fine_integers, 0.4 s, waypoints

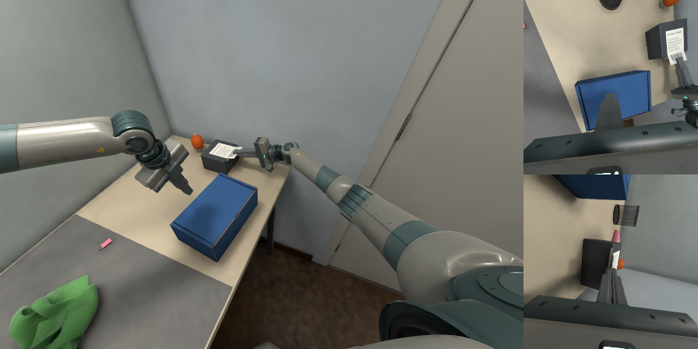R 870 -166 97, 64 71 -29, 19 22 96, 0. L 609 48 207, 19 -20 -96, 64 -72 27, 0. Base. Camera 133 -27 698, 67 -23 -71, -33 -94 0
87035,-16585,9684,7974,20822,15447,12,60931,4826,20696,26930,10339,1557,0,0,0,0

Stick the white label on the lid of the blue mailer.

84670,-15836,14640,8120,21023,15262,0,61043,4823,20662,26937,10339,1558,25,-2,-27,-2
